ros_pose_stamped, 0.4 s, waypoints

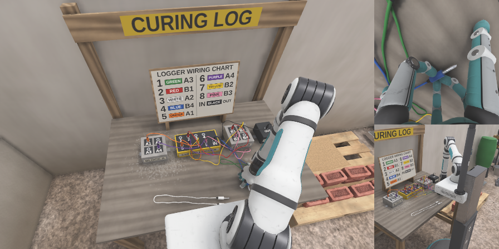R 343 -225 7, -1 2 -100, 13 99 2, 11, tips 0 -13 133, 102 -34 138, 8 12 133, -7 12 133, -110 -35 131. Base. Camera 19 171 976, 63 -11 -76, -18 -98 0
pose: {position: {x: 0.3430, y: -0.2250, z: 0.0072}, orientation: {x: -0.063, y: -0.998, z: -0.010, w: 0.008}}
gripper: {position: 0.0114}
thumb: {thumb_x: 0.0000, thumb_y: -0.0133, thumb_z: 0.1327}
index: {index_x: 0.1024, index_y: -0.0336, index_z: 0.1381}
middle: {middle_x: 0.0080, middle_y: 0.0116, middle_z: 0.1326}
ring: {ring_x: -0.0075, ring_y: 0.0116, ring_z: 0.1327}
little: {little_x: -0.1100, little_y: -0.0353, little_z: 0.1314}
base: {forward: 0.0000, left: 0.0000, turn_left: 0.000}

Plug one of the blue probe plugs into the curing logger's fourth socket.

pose: {position: {x: 0.3537, y: -0.2352, z: 0.0949}, orientation: {x: -0.170, y: -0.985, z: -0.006, w: 0.010}}
gripper: {position: 0.0000}
thumb: {thumb_x: 0.0000, thumb_y: -0.0064, thumb_z: 0.1285}
index: {index_x: 0.0995, index_y: -0.0321, index_z: 0.1403}
middle: {middle_x: 0.0046, middle_y: 0.0052, middle_z: 0.1280}
ring: {ring_x: -0.0042, ring_y: 0.0055, ring_z: 0.1287}
little: {little_x: -0.1011, little_y: -0.0324, little_z: 0.1384}
base: {forward: 0.0001, left: 0.0000, turn_left: 0.000}
